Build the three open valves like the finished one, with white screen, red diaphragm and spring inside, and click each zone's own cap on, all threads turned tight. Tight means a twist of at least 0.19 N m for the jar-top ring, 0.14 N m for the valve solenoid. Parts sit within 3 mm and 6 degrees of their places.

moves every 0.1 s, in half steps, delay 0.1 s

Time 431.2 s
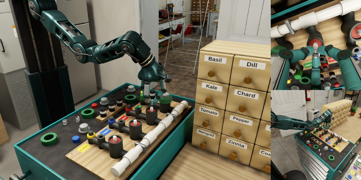C525 R514600439499600498401499489012t500486652i512507652m487508651e448559479

R500522500
R498524501
R498522501
R500514500
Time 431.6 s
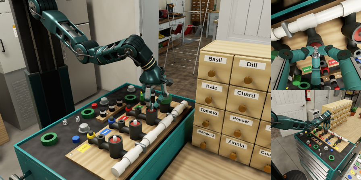C525 R514605439497600495401497490012t500486652i512507652m487508651e448560481

hold
hold
hold
Rt500506497i492495496m507495496
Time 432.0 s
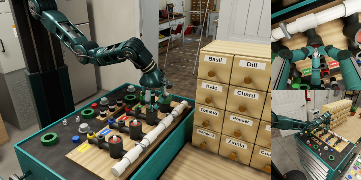C525 R514606439497600496401497490012t500486652i512507652m487508651e448560481

R500500500500502500500t500501500i499500500m501500500
Rt500499500i501500500m499500500
Rt500498500i501501500m499501500
R500498500t500498499i501501499m498501499
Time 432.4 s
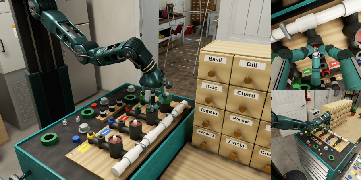C525 R514606439497600496401497490015t500485652i513508653m485508652e448560481

R498494501t500497500i502501500m498501500
R491472501499504498500t500491500i507504499m493504500
R478452502499508498500t500493501i507504500m494503501
R448446506502510499500m496502500
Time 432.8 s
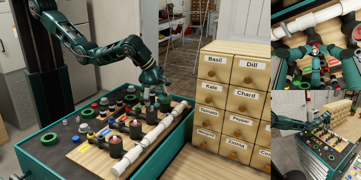C525 R513602439498600495400498492025t500479652i517510652m481511652e447561481

R421454513503510501500t500498500m499501500
R405470513503512501500t500499500
R399486515503512501500m500500501
R396500514503510501500
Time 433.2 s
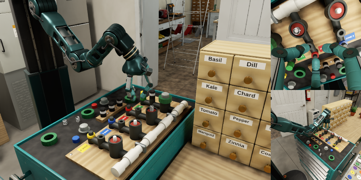C525 R496594442499600496400499501032t500476652i521512652m479512652e440570482

R396508514503510501500
R396514514503510501500
R397520516503510501500
R399526515503510501500
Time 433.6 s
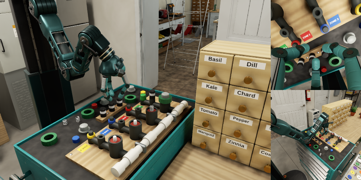C525 R474596445499600497400499508032t500476652i521512652m479512653e427581485

R401528514503510501500
R403532514503510501500
R405538513501510502500
R407546512501510502500
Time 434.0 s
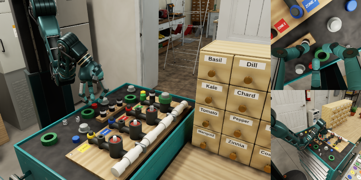C525 R453602448500600499401500515032t500476652i521512652m479512653e414590490

R411550512503510501500
R432554511502510499500
R455552507502510499500
R478534502
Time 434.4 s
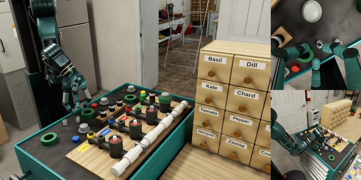C525 R436613450501600500403501523032t500476652i521512652m479512653e402597500

R494512501
hold
hold
R500522500t500503500i498499500m503498500
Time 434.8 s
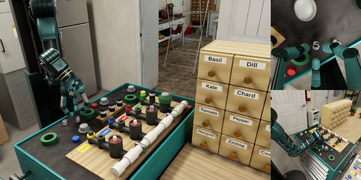C525 R435616450500600500403500524032t500476652i521512652m479512653e399598504

R500542500498502501500t500505500i496498500m505497500
R500540500t500505500
R502524499500500500500t500505500i496498500m505497499
Rt500505500i496498500m505497499
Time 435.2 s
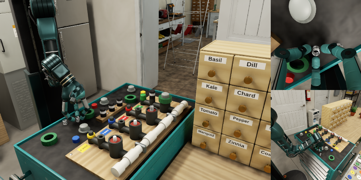C525 R435622450500600500403500525023t500480652i518510652m483510653e398599508

Rt500505500i496498500m505497500
R499500498t500505500i496498500m504498500
Rt500503500i495497500m502499500
R500496500t500504498i494497497m506497497
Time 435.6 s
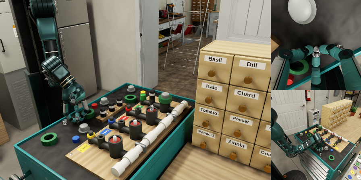C525 R435623450500600500403500525015t500485653i515509653m487507653e398599508

R503488501t500509495i488493493m512493493
R518470491t500513493i484491489m517490489
R537454480
R561448465500502500500
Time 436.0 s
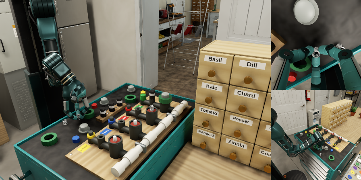C525 R437619449500600500403500525012t500486652i513508652m488507652e399599506

R581450455
R592456451i485492492m515491491
R595460449
R595464449500502500500
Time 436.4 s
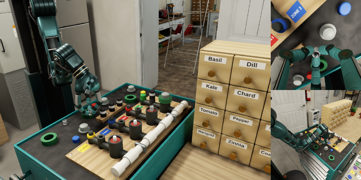C525 R454609440500600500403500526012t500486652i513508652m488507652e410592492

R594466450
R595470449
R599474447
R599478447
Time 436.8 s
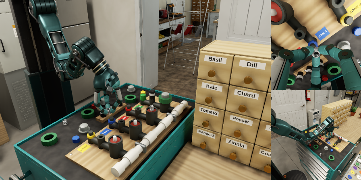C525 R475602429499600501404499527012t500486652i513508652m488507652e424580480

R597482448499502498500
R584494453
R566504462
R538506477
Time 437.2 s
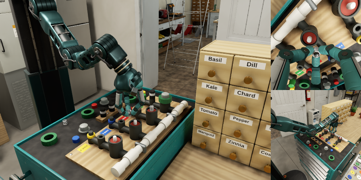C525 R494599419499600501404498528012t500486652i513508652m488507652e437563472

R513502490
hold
hold
hold
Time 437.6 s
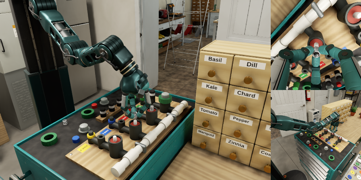C525 R498600416499600501404499528012t500486652i513508652m488507652e440557470

hold
R501508502497500502500
R501514502
R501518502
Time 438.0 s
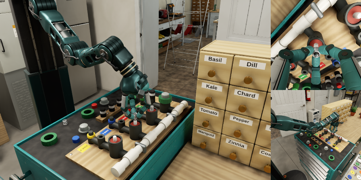C525 R498601417499600499404499527012t500486652i513508652m488507652e439558470

R500522500498500501500
R500524500
R500522500
R498514501
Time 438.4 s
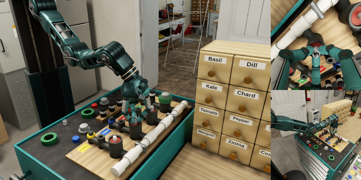C525 R498605416498600498404499528012t500486652i513508652m488507652e439559471

hold
R500500500
hold
Rt500509495i489494494m512493493
R500500500500502500500t500503499i496498498m504498498
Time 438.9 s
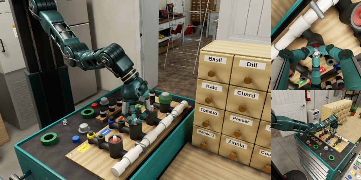C525 R498606417498600498404499528012t500486652i513508652m488507652e439560472

R500500500500504500500t500499500i501500500m499500500
Rt500499500m499501500
Rt500498500i501501500m499501500
R500498500t500498500i502501500m498501500
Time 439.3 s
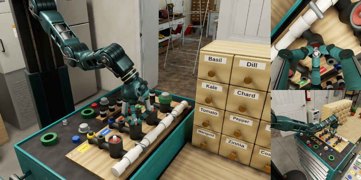C525 R498606417498600498404499529015t500485652i515509652m487508652e439560472

R500494500t500494500i505503500m495503500
R497470502500504500500t500490500i507504500m492505500
R485446507500508500500t500493500i504503500m494504500
R460438515500510500500
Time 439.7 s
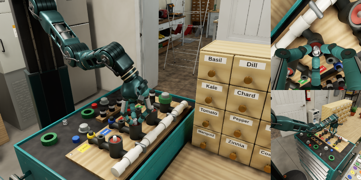C525 R497604417498600498405499530025t500479652i519511652m483510652e439560472

R433446525502510499500
R412466533502510499500
R403488536503508501500
R401506537503508501500
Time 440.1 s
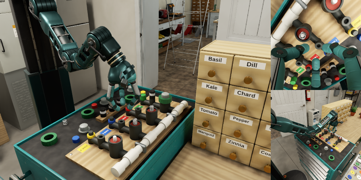C525 R485593421500600498407500537032t500476652i521512652m479512652e433568474

R404516538501510502500
R405526537501510502500
R405530537503510501500
R405534537503510501500
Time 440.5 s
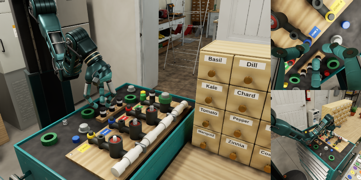C525 R464595429500600498410500543032t500476652i521512652m479512652e422581480

R406538534501510502500
R408542533501510502500
R410542534501508502500
R413544534503508501500
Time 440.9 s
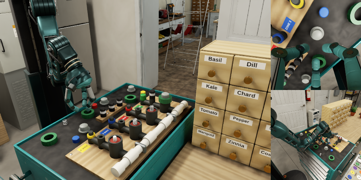C525 R444603437500600499413500550032t500476652i521512652m479512652e409591489

R415548533503510501500
R426546529500510500500
R441540522500508500500
R468524513501506502500
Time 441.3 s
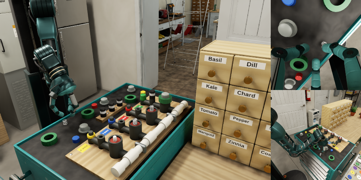C525 R427613444500600500417500556032t500476652i521512652m479512652e398598502

R490508504
hold
hold
R500522500t500502500i498499500m502499500
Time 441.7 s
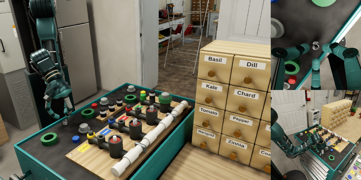C525 R422616445500600500418500558032t500476652i521512652m479512652e396599506

R500542500t500505500i496498500m504498500
R498538501
R500522500t500505500i496498500m504498500
R502510499t500505500i496498500m504498500
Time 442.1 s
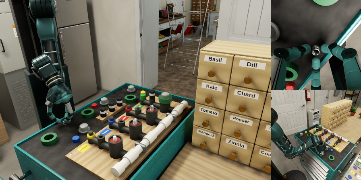C525 R422622445499600500418499558025t500480652i518510652m482511652e395600509

Rt500505500i496498500m504498500
Rt500505500i496498500m504498500
Rt500505500i496497500m504498500
R498496501t500501500i499499500m501499500
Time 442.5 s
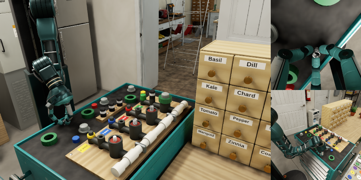C525 R422623445499600500418500558016t500485652i514508653m485508653e395600510

R502488499t500505497i493496496m507496496
R513472487t500509495i487492492m513492492
R530458472500498500500t500513493i483490490m517490490
R550452455m516491491
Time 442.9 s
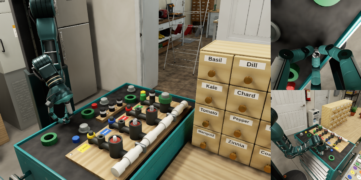C525 R423620444500600500418500558013t500486652i513507652m487508652e396599508

R566454443i485491491
R574460436
R577464434t500511494
R577466434
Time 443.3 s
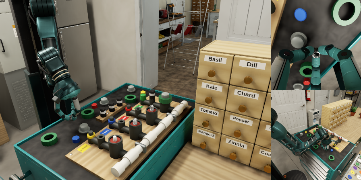C525 R436611433499600500418499557012t500487652i513507652m487507652e404593492

R577468434499498498500
R578472431
R578476431
R579476430
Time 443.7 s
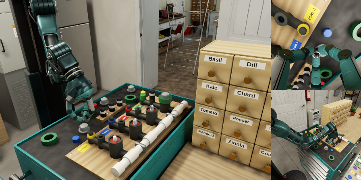C525 R453604419499600501417499556012t500487652i513507652m487507652e415582478

R578478431
R578482431
R578488431
R569496437
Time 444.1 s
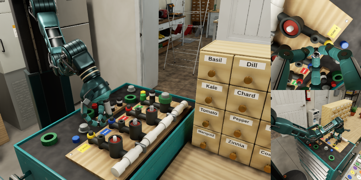C525 R470600404499600501417499556012t500487652i513507652m487507652e425566467

R554504451
R530506472496498498500
hold
R499502498499500498500
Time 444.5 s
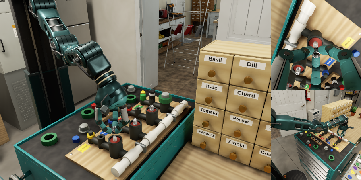C525 R481599394499600500417499556012t500487652i513507652m487507652e433548460

hold
hold
hold
hold
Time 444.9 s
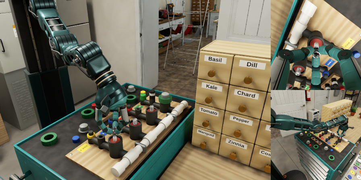C525 R481600394500600500417500556012t500487652i513507652m487507652e432548460

R500508500498500504500
R498514501497500507500
R501518502
R500522500
